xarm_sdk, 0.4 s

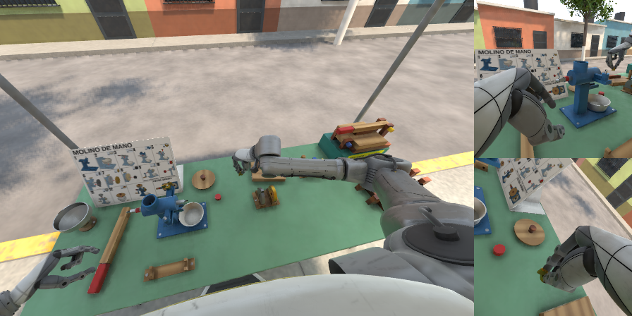R 562 -122 159, 0 -1 -100, 74 67 0, 0, tips 17 41 135, 25 56 136, 6 59 136, -11 45 61. L 305 424 161, 17 -67 -72, -93 13 -34, 20, tips 14 -25 134, 17 -76 135, 7 -47 80, -10 -43 71. Base. Head -12 49. Camera 130 -14 759, 64 -13 -75, -20 -98 0
right.set_servo_cartesian([562.0, -121.6, 159.4, -179.8, 0.4, 132.2])
right.set_gripper_position(1)
right.move_thumb(17.0, 41.3, 134.7)
right.move_index(25.3, 56.4, 135.6)
right.move_middle(6.3, 58.9, 135.5)
right.move_ring(-10.7, 45.4, 61.5)
left.set_servo_cartesian([305.3, 423.5, 161.0, -154.5, -37.2, -114.3])
left.set_gripper_position(161)
left.move_thumb(14.4, -25.3, 133.9)
left.move_index(16.6, -75.7, 135.2)
left.move_middle(7.1, -46.7, 79.6)
left.move_ring(-10.5, -43.4, 71.0)
base.move(0.0, 0.0, 0.0)
head.move(-11.5, 48.8)

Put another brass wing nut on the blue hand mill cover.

right.set_servo_cartesian([563.2, -114.5, 162.7, -180.0, 0.1, 134.4])
right.set_gripper_position(0)
right.move_thumb(16.0, 49.3, 131.6)
right.move_index(24.9, 51.7, 133.7)
right.move_middle(6.9, 55.9, 133.6)
right.move_ring(-10.7, 45.4, 61.4)
left.set_servo_cartesian([304.9, 423.4, 161.2, -154.5, -37.2, -114.3])
left.set_gripper_position(163)
left.move_index(16.5, -75.3, 135.2)
left.move_middle(7.1, -46.6, 79.6)
left.move_ring(-10.5, -43.5, 70.7)
